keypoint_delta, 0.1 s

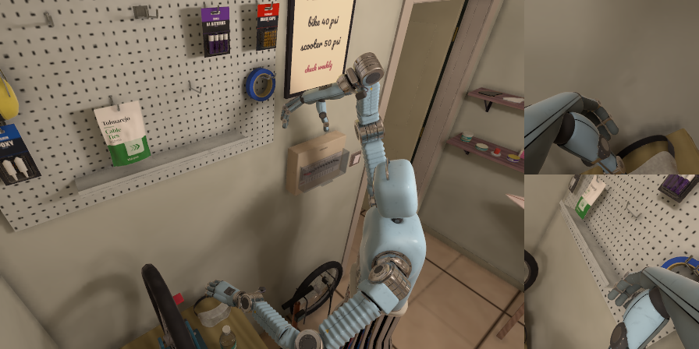R 141 415 880, 0 100 0, -97 0 24, 108, tips 16 23 126, 25 155 127, 7 155 127, -11 156 122, -28 156 103. L -175 1186 761, -12 99 8, 79 14 -60, 68, tips 16 -47 128, 25 -131 127, 6 -131 127, -11 -132 122, -28 -135 106. Camera 1327, 0 57 82, 100 0 0

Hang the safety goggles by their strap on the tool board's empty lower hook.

R500500499 L501509498493499505501498499t500500500i500500500m500501500r500500500l500500500
